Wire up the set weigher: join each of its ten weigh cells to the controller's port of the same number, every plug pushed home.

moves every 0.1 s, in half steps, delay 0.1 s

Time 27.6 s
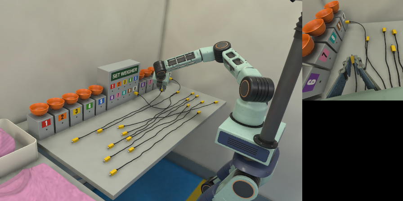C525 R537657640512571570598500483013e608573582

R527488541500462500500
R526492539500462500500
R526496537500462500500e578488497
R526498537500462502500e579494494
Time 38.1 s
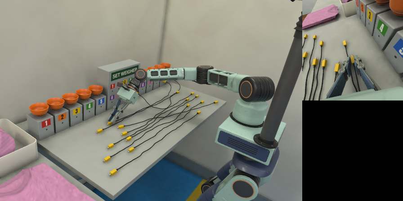C525 R467667538456571445422500563013e585606575

R507470513
R514458523500506500500
R519454534500514500500
R526456545500524500500e560470524
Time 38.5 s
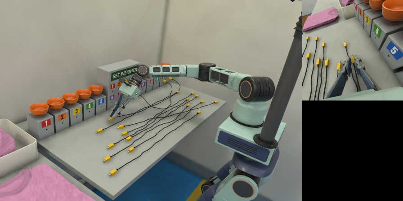C525 R469660541454571447424500565013e587602577

R529464550500532500500
R531474550498536500500
R531484548498536499500
R530490546500536498500
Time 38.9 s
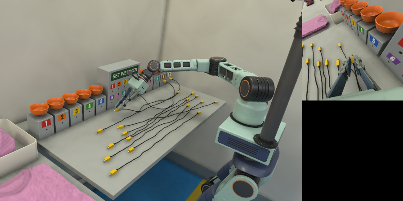C525 R475653552442571459442500582013e601594582

R527494543500536500500e547450506
R527496541500536500500e540446502
R527500541500536500500e530430496
R526500539500536498500e516416490
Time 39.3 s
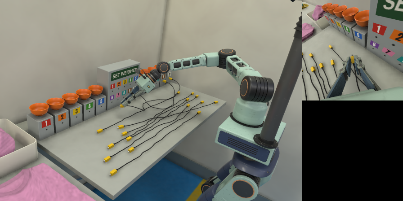C525 R481652561433571477467500594013e612583583

R526502539500536498500e499404482
R524502537501536498500e490404476
R525504535500536498500e498444484
R524504537500536498500
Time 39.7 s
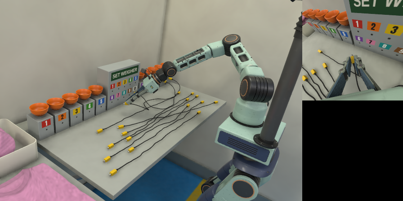C525 R487653570430571496493500600013e613564580

R523504542500538500500
R522504544500538500500
R520502546500538502500
R520504546500538500500
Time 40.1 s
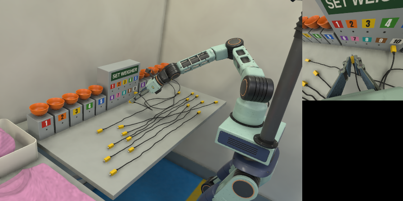C525 R492654578432571515521500598013e619568581

R519506551500538500500
R518508555500536500500
R514508562500536500500
R504508563502528500500
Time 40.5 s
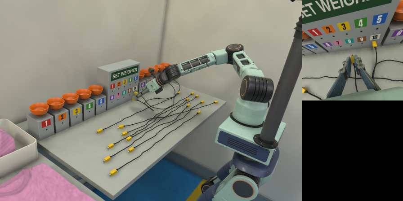C525 R496655590438571533547500588013e621576583

R493510562502520500500
R485510545500510500500
R481508532500504500500
R487504514
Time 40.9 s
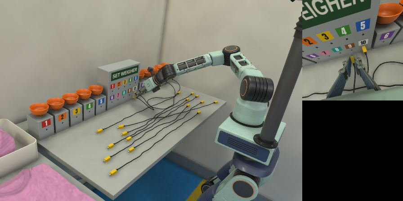C525 R494657602443571540558500582013e617578583

R497502503
hold
hold
R493500504
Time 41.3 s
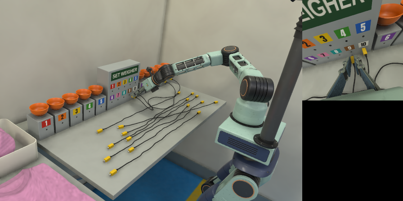C525 R493657603443571541558500582013e616579583

R484502510502500501500
R479502514
R477500516
R475500517500500502500
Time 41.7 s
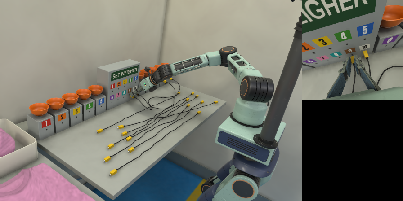C525 R490657605442571541558499581013e613580583

R470500520
R473500517
hold
R488500509
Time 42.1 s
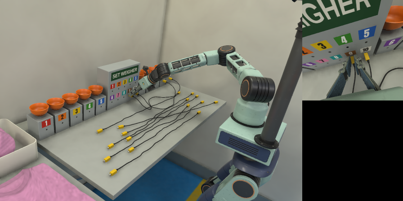C525 R488657606444572541558500581013e610579583

R499500502e513514503
R500500500503500503500e513514503
R498500500500500502500
hold
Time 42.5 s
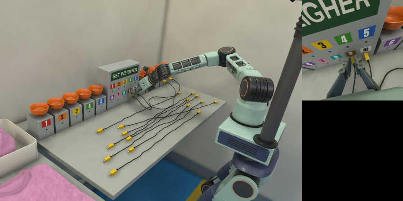C525 R488657606443570542558499581013e611581583

hold
R498500500500500500515
hold
hold
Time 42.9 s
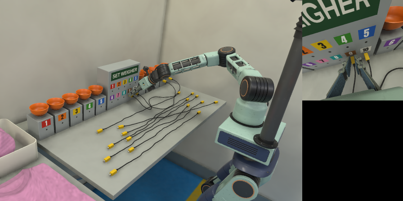C525 R488657606443571541558500581020e611581583

hold
hold
hold
R504486493
R508472482
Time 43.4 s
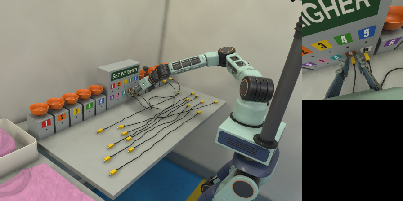C525 R488657606443571541558500581028e611581583

R506464459500498500500
R497466441500494500500
R486472423500482500500
R477480411500470500500
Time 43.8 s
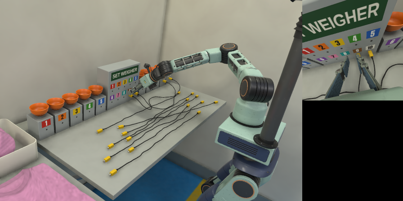C525 R489650596441570539555500583028e612576583

R473490412500464500500e498490499
R473496418500462500500
R472498425498462500500
R474498430498462500500
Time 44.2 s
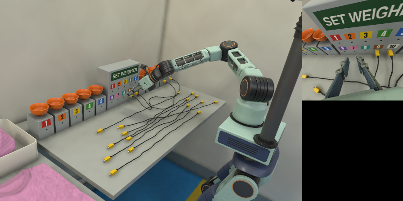C525 R483648577433570523531499595028e611572582

R475500434500462500500
R476502438500462500500
R473504437500462500500e473478490
R474504439498464500500e468482490
